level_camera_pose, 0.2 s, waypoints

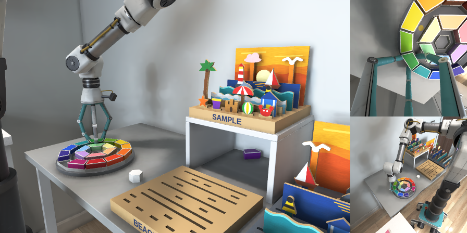R -302 312 906, -1 100 0, -68 0 -74, 38, tips 0 -23 199, 26 14 200, -20 11 199. Base. Camera 346, 0 24 97, 100 2 0
R424578476499600500432500426038t500500500i500500500m500500500 B500500500

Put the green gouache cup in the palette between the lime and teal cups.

R424578477499600500432500426036
